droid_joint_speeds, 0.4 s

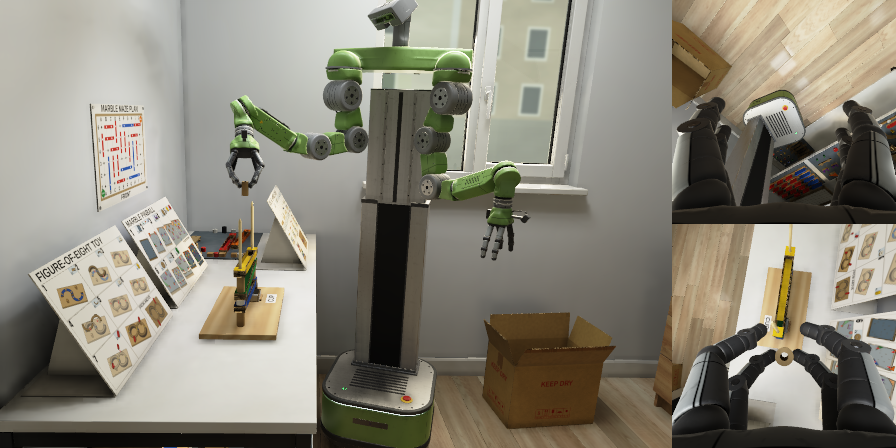R joints 38 -17 86 50 76 -130 83, 515 -390 1132, 46 24 -85, 45 -89 0, 36, tips 18 -26 147, 18 26 146, -18 17 149, -18 -16 149. L joints 50 -26 26 112 122 145 -132, 246 397 921, 0 0 -100, 91 -41 0, 126, tips 18 74 147, 18 -74 147, -18 -74 147, -18 74 147. Torso joints 827. Base. Camera 1919 273 1350, -94 -25 -22, -26 96 4

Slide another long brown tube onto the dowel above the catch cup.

[-0.57, 0.14, -0.16, 0.08, -0.63, 0.46, 0.47, 0.71, 0.000, 0.000, 0.000, 0.000, 0.000, 0.000, 0.000, 0.000, 0.000, 0.000, 0.000, 0.000, 0.00, -0.03, 0.05, -0.02, 0.01, -0.02, 0.01, 0.00, 0.000, 0.000, 0.000, 0.000, 0.000, 0.000, 0.000, 0.000, 0.000, 0.000, 0.000, 0.000, -0.001, 0.000, 0.000, 0.000]
